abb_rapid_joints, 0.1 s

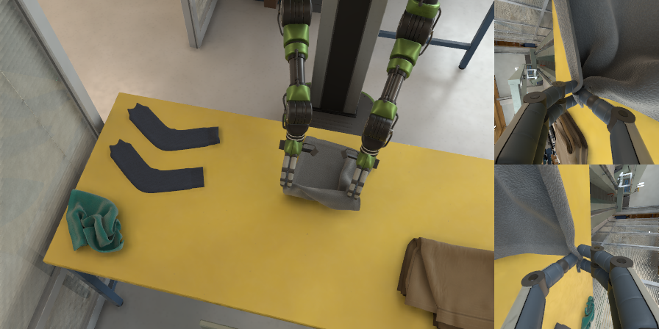R joints -13 18 61 -6 -57 16, 715 -113 923, 89 0 -46, 46 0 89, 0, tips 0 -6 146, 12 9 147, -12 9 147. L joints -10 16 58 -1 -52 0, 694 111 890, 87 -15 -47, -46 9 -88, 0, tips 0 9 145, 12 -6 147, -12 -4 147. Torso joints 797. Base. Camera 1405 -36 2328, -45 -14 -88, -23 97 -3
T_ROB_R: MoveAbsJ [-13.1,17.9,60.9,-6.0,-56.8,15.6], vmax, fine, tool0;
T_ROB_R: g_MoveTo 0.0;
T_ROB_R: Set_thumb [0.0,-5.9,145.7];
T_ROB_R: Set_index [11.5,9.3,147.3];
T_ROB_R: Set_middle [-11.5,9.1,147.5];
T_ROB_L: MoveAbsJ [-10.3,15.9,58.2,-0.6,-52.1,0.4], vmax, fine, tool0;
T_ROB_L: g_MoveTo 0.0;
T_ROB_L: Set_thumb [0.0,8.8,145.3];
T_ROB_L: Set_index [11.5,-5.6,146.8];
T_ROB_L: Set_middle [-11.5,-3.7,146.7];
Set_torso [797.0];
Set_base [0.0,0.0,0.0];

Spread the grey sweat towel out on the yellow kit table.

T_ROB_R: MoveAbsJ [-13.1,17.9,60.9,-6.0,-56.9,15.6], vmax, fine, tool0;
T_ROB_R: Set_thumb [0.0,11.4,137.4];
T_ROB_R: Set_index [11.5,-5.0,141.1];
T_ROB_R: Set_middle [-11.5,-6.1,141.2];
T_ROB_L: MoveAbsJ [-10.4,15.8,58.5,-0.6,-52.4,0.6], vmax, fine, tool0;
T_ROB_L: Set_thumb [0.0,-24.7,122.8];
T_ROB_L: Set_index [11.5,21.2,130.9];
T_ROB_L: Set_middle [-11.5,23.2,130.7];
